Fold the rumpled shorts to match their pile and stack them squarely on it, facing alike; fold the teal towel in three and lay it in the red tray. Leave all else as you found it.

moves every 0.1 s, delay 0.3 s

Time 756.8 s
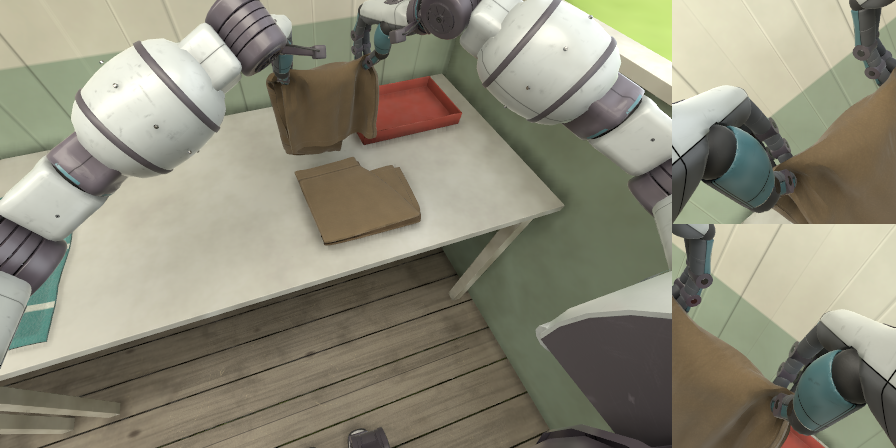C556 R515593425481594529448466578002t524550651i531573654m506573654e627583322 L471593410498594534505535406002t523449651i530427654m506428654e389588296 E482556

hold
hold
hold
R501500505 L501500505
R501500512 L501500512
R502500520 L502500519
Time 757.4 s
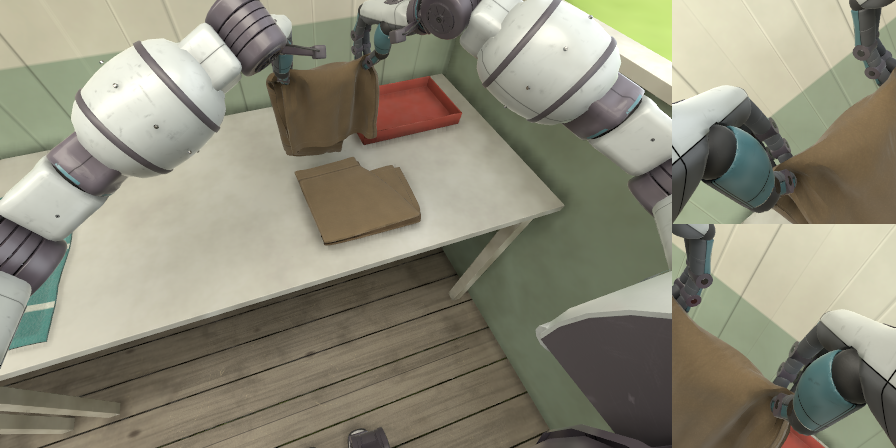C556 R515593425481594529448466578002t524550651i531573654m506573654e627583322 L471593410498594534505535406002t523449651i530427654m506428654e389588296 E482556

R503500525 L503500524
R504501528 L504501527
R505503528 L503502527500499500500
R504503525501499500500t502529486 L504503523e513494511
R504503520 L503503519
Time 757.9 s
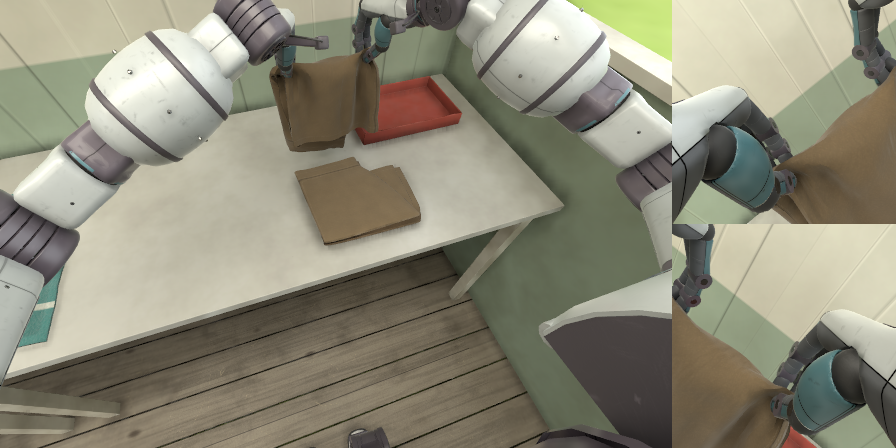C556 R516594434481594528448466578002t524550651i531573654m506573654e624583325 L473593419498594534505534406002t523449651i530427654m506428654e393586299 E482556

R503504514 L503504514
R502505510 L502506510501499500500
R502508505501500501500 L501508504
R502511500 L501511499502500500500
R503516495501500501500 L502516495
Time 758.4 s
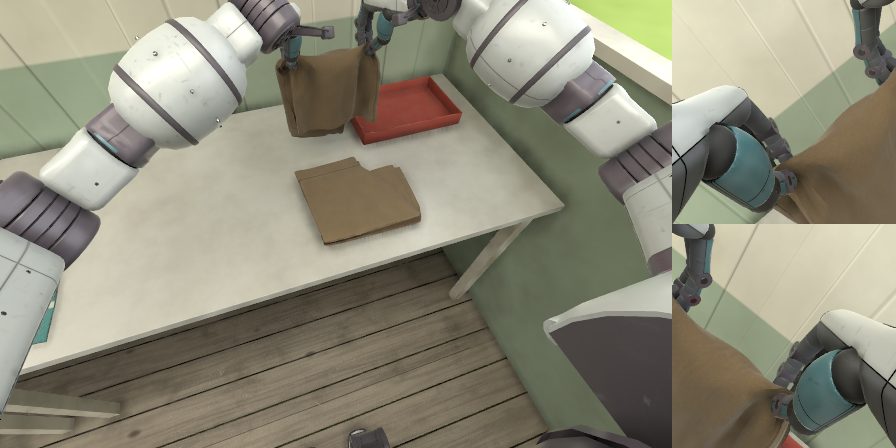C556 R518596444481594528447466578002t524550651i531573654m506573654e619583329 L474596429498594534506534406002t523449651i530427654m506428654e399584304 E482556

R503520492502500501500 L502521492502500500500
R503523490502500501500 L503523490502500500500
R503522489502500501500 L503522489503500500500e495514489
R504520488502500501500 L504519488
R505519487502500501500 L504519487502500500500
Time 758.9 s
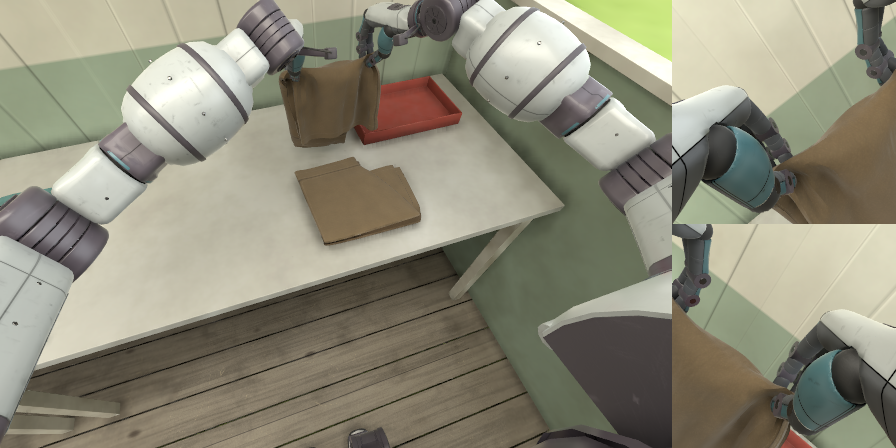C556 R519604443479593530448464577002t524550651i531573654m506573654e620586326 L475604428497593536507536407002t523449651i530427654m506428654e400589302 E482556

R505519486 L505519485
R506517486501500501500 L505518485502500500500
R506516485501500501500 L506516484
R506517484502500501500e514502485 L506517483501500501500
R506516483 L506515483502500501500
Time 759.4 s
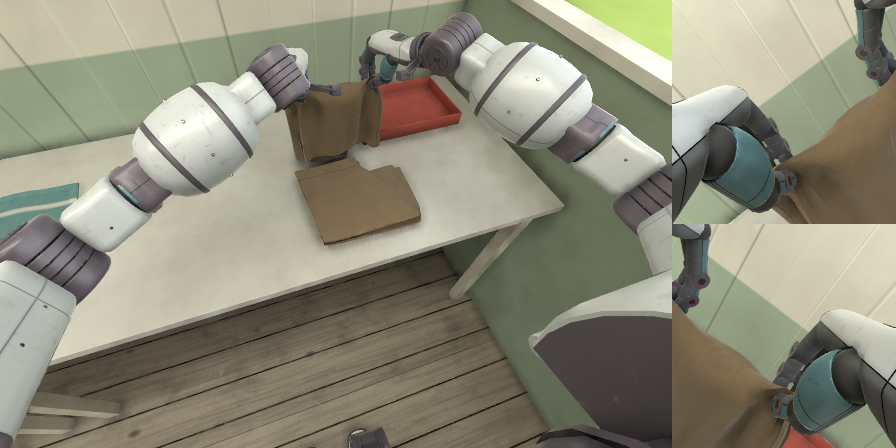C556 R521614437478592533448461576002t524550651i531573654m506573654e626590319 L477614422498592539506539408002t523449651i530427654m506428654e398597296 E482556

R507514483501500501500 L506514483e497510490
R507512483501500501500 L506513483502500500500e497510490
R507512482502500501500 L506511483e498510490
R507512481502500501500 L507513480501500500500e498512489
R507511481 L507510480502500500500e498511489
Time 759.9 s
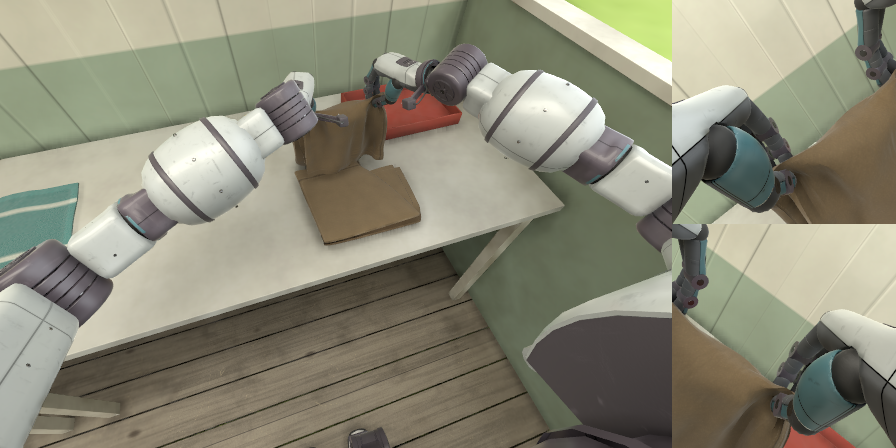C556 R525622429476591535449458575002t524550651i531573654m506573654e632592311 L480622413497591542506542410002t523449651i530426654m506428654e397604291 E482556

R507509480501500501500 L508510480502500500500e499511489
R507511480501500501500 L507511481502500500500e499512489
R508511481502500501500 L507511481e500512489
R507512481502500501500 L507512481502500500500e500512489
R507512482502500501500 L507511482e500511489
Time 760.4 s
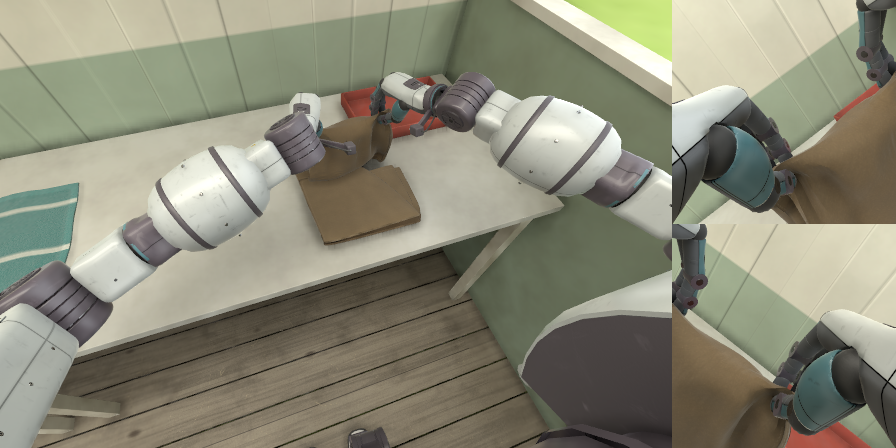C556 R528628419475589537450455574002t524550651i531573654m506573654e639593303 L484628403497589545506546411002t523449651i530426654m506428654e396610285 E482556

R506514482501500501500 L507514482502500501500e500511489
R507514483501500501500 L507513483e501511488
R507515483502500501500 L506515482502500500500e501511487
R507514483502500501500 L506514483502500500500e500511487
R506515483501500502500 L506516482502500500500e501512487
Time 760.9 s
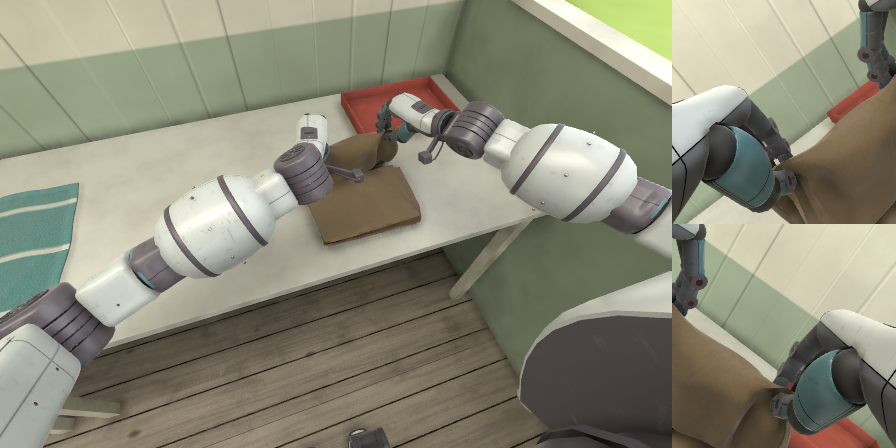C556 R532634409473587540451452572002t524551651i531573654m506573654e644594293 L488634394496587549506549413002t523449651i530426654m506428654e396616279 E482556

R506515484501500502500 L506514483502500500500e501511488
R506515483502500501500 L506515483502500500500e501511488
R506515483 L507515483502500500500e502511488
R506515483502500501500 L507515483502500501500e503511487
R507514484 L506513483502500500500e502510487
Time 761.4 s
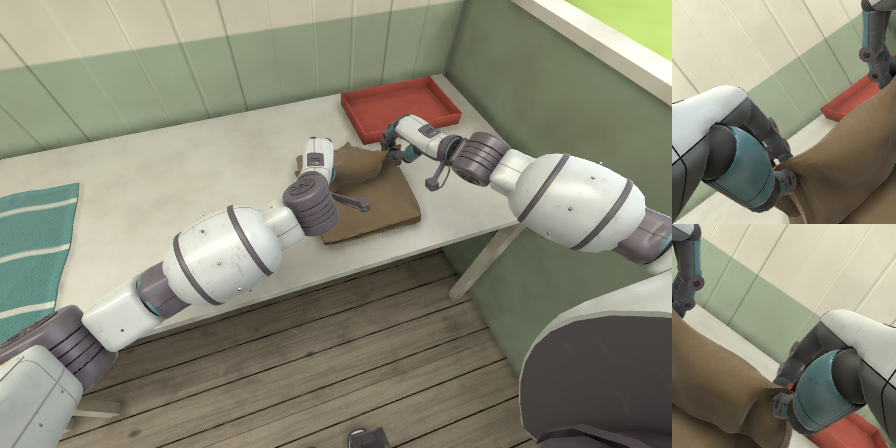C556 R535642401471586543452448571002t524551651i531573654m506573654e647598283 L491641385497586551506552415002t523449651i530426654m506428654e396621272 E482556

R507515482502500501500 L506514482502500500500e502510487
R507514483502500501500 L507515482502500500500e502510487
R506514483502500501500 L507513483502500500500e503509488
R505512485 L506512484502500500500e503508489
R505512486501500501500 L505511486
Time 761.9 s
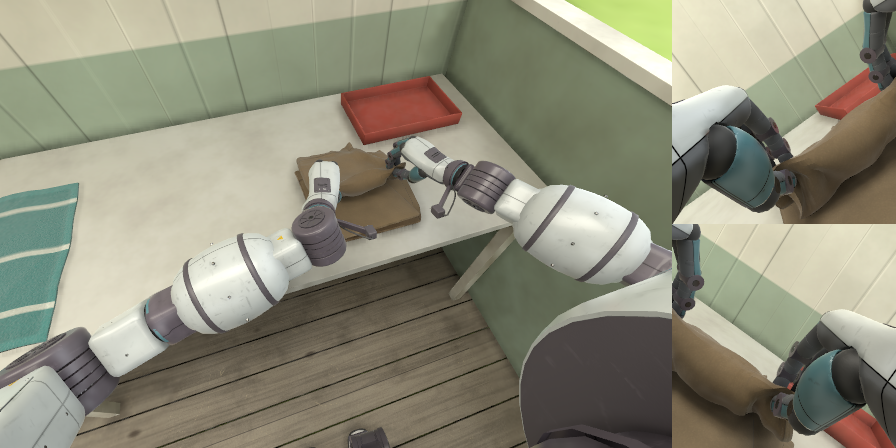C556 R539649392469584545453445569002t524551651i531573654m506573654e648603271 L494649376496584554506555416002t523449651i530426654m506428654e397627265 E482556

R504508490 L504509490501500500500
R503506492 L502506493501500500500
R502502497 L501503496
hold
hold
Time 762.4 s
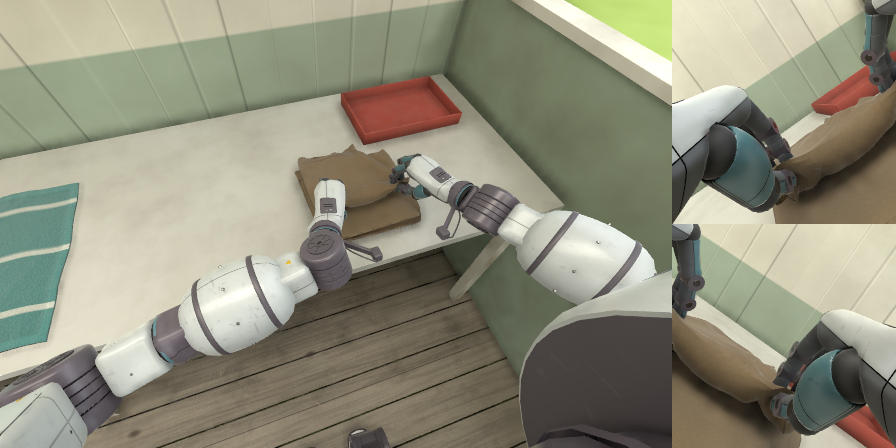C556 R541654385468582547454443568002t524551651i531573654m506573654e648608260 L497654370496582557506557418002t523449651i530426654m506428654e399631260 E482556

hold
R500500499
hold
R500500498 L500500498
R500501497 L500501497
R500503495 L500503495
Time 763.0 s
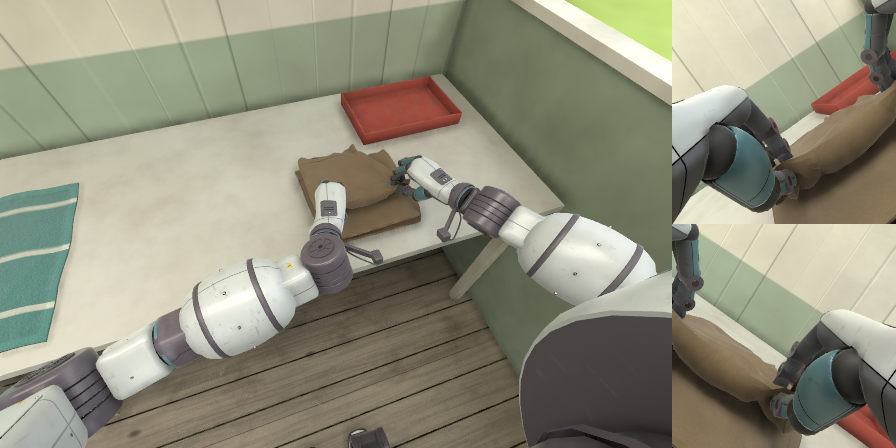C556 R541655384468582547454443568002t524551651i531573654m506573654e648608259 L497655369496582557506557418002t523449651i530426654m506428654e399632259 E482556

R500504493 L500504494
R501505491501501501500 L501505492
R501505491 L501505491
R501506490 L501505491e499502496
R501505491 L501505491e499501496
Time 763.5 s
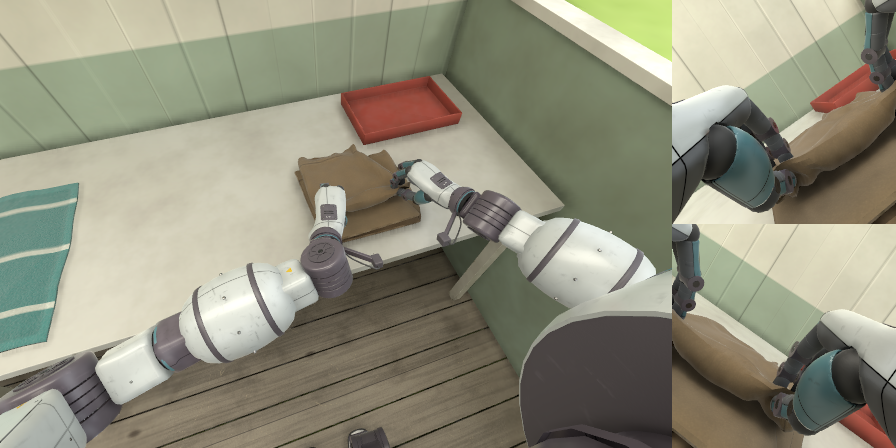C556 R542656382468582547454443568002t524551651i531573654m506573654e648609257 L497656367496582557506557418002t523449651i530426654m506428654e399632258 E482556

R502508491 L501507491e500502495
R502506492 L502507491e501503494
R502506492 L502506492500500501500e501503495
R502505493 L502505493e501503496
R501504495 L501504494500500500500e500502497
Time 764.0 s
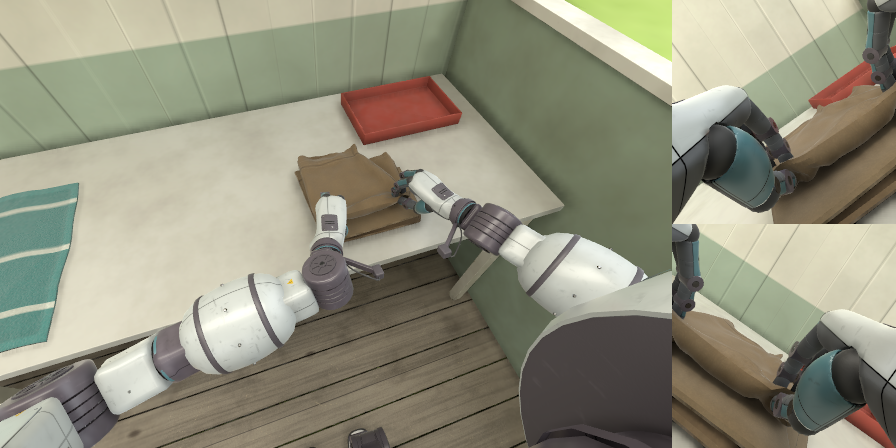C556 R542660378468582548455442568002t524551651i531573654m506573654e646612250 L498660363496582557506557418002t523449651i530426654m506428654e398634255 E482556

R501503497 L501503496
R500502498 L500501498
hold
hold
hold
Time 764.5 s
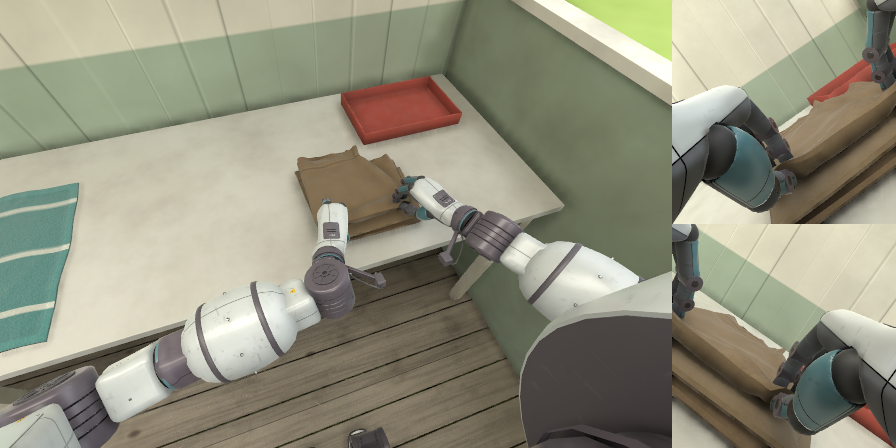C556 R543662375468581548455442568002t524551651i531573654m506573654e646613247 L498662360496582557506557418002t523449651i530426654m506428654e398635253 E482556

R501500499 L500500499
R501500498 L500500498
R501500497 L501501496
R501500496 L501501495
R501500494 L501501494
R501500494499500499500 L501500494
R501500494 L501501494
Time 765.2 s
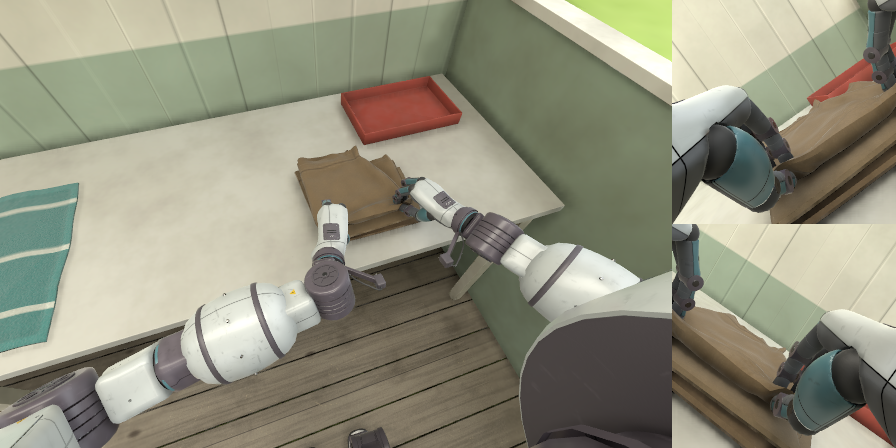C556 R543662374468582548455442568002t524551651i531573654m506573654e646613246 L498662359496582557506557418002t523449651i530426654m506428654e398635252 E482556

R502500495 L500501495
R501501496 L500501496
R501500498 L500500497t503472487
hold
hold
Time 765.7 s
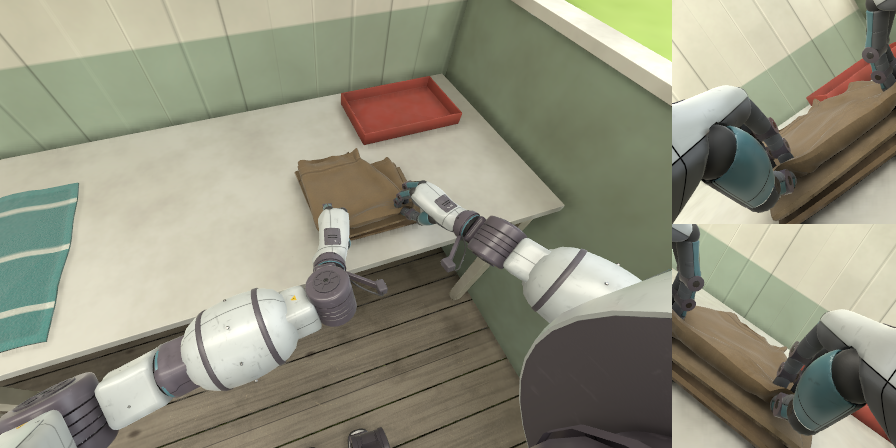C556 R544662371468582547454443568002t524551651i531573654m506573654e647612244 L499662356496582557506557418002t523449651i530426654m506428654e398636251 E482556

R500500500
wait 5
L500500500
hold
hold
hold
R500500500500499500500
Rt501520491i498484493m500493496 Lt502481492i499517494m501506497
Rt499500499i499497498m500502499 Lt500500499i500503498m500497499
Rt498485501i500508500m500509500 Lt499516502i500493500m500490500
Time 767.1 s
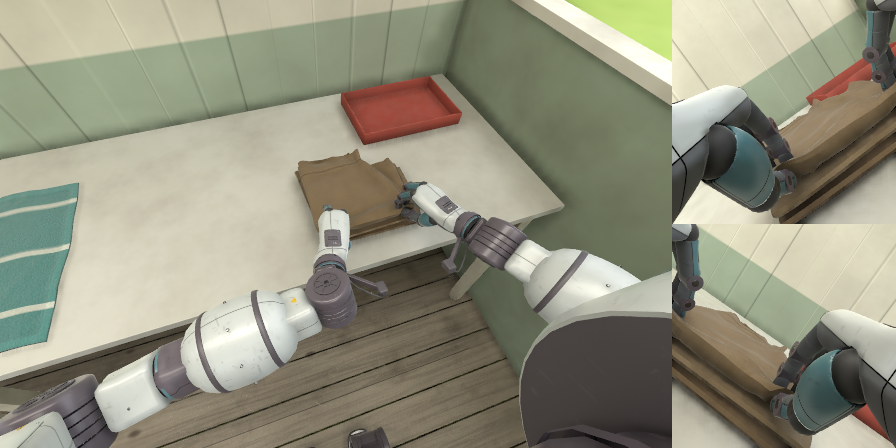C556 R544662371468582547454443568002t524551651i531573654m506573654e647612243 L499662356496582557506557418002t523449651i530426654m506428654e398636250 E482556

Rt498482502i500510501m500510501 Lt499519502i500490500m500490500
R500500500t498482502i500511501m500509501 Lt499519502i500490501m500491501
Rt499492501i500505501m500504501 Lt499517503i500495501m500497501
Rt500498500i500501500m500501500 Lt499516502i500499500
Ri500499500m500499500 Lt499516502i500501500m500501500
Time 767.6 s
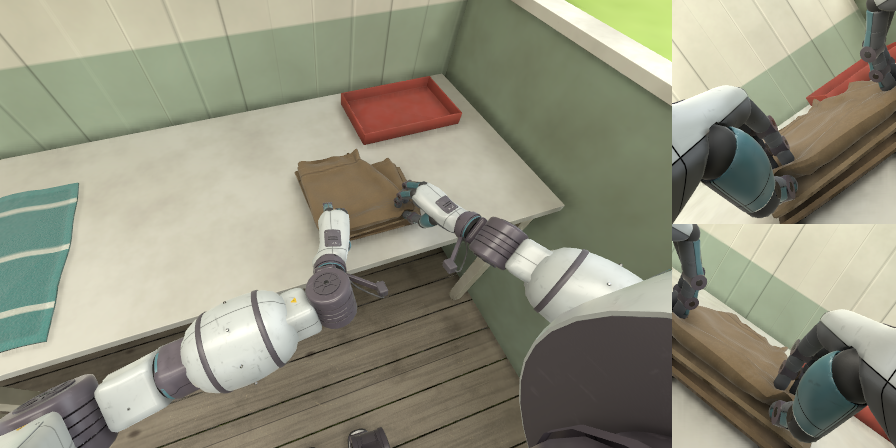C556 R544662371468582547454443568020t522539652i530579654m506580654e648611244 L499662356496582557506557418017t522457651i530420654m506419654e398636250 E482556

hold
Lt498515503i500501500
Lt498515503
Rt500501501 Lt498515503
Rt500501500 Lt498516502
Rt500501500 Lt498516502
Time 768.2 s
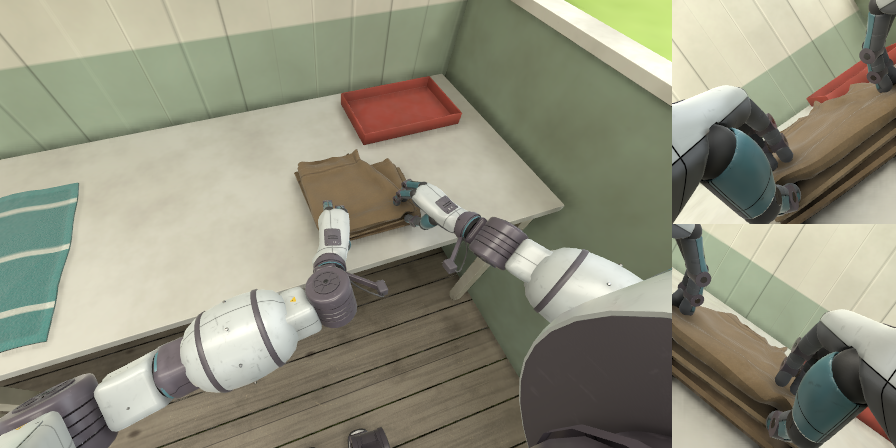C556 R544662371468582547454443568031t521532653i530583655m506583655e648611244 L499661356496582557506557418028t522465652i530416655m506416654e398636251 E482556

Lt498515502
hold
Lt501493500
Lt501489499
Lt501486498
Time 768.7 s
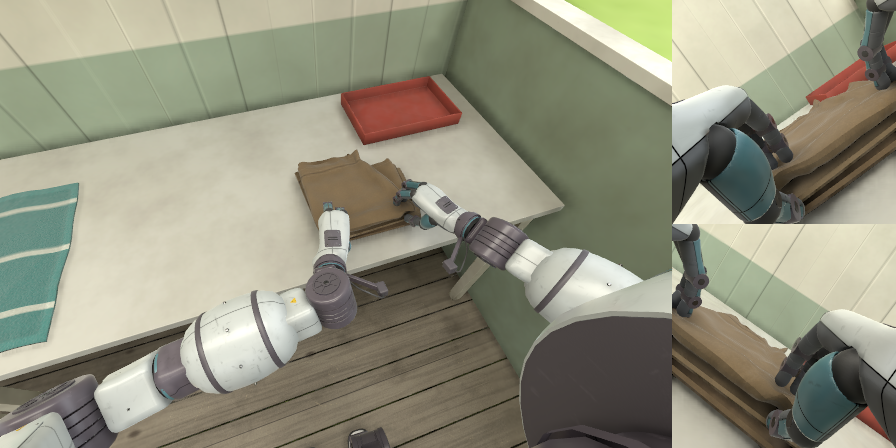C556 R544662370468582547454443568030t522533653i530583655m506583655e648611244 L499662355496582557506557418043t520480655i530417655m506417654e398636250 E482556

R501500498 L500500499t501488498
R503499496500501500500 L500500496t501490498
R504499491 L501501490t501492499
R506500485 L502501485
R507500482 L504501481t500501500
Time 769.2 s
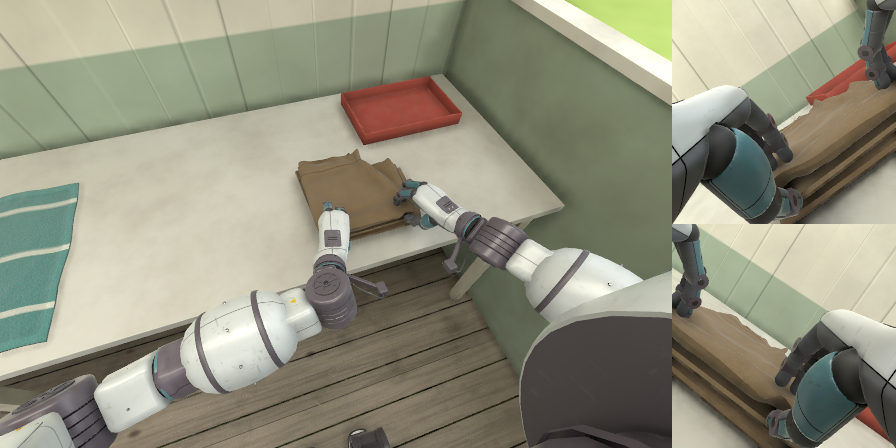C556 R544662370468582547454443568030t522533653i530583655m506583655e648611244 L499662355496582557506557418032t521469653i530417655m506417654e398636250 E482556

R508500480 L506501479t499504501e500504491
R507498480 L504499478499500500500e498502492
R507495482498500499500 L499495479498500500500e495500492
R505489486497500499500 L495489481496500500500t500501500
R504485488497500498500t500499500 L490486483496500500500m500502500
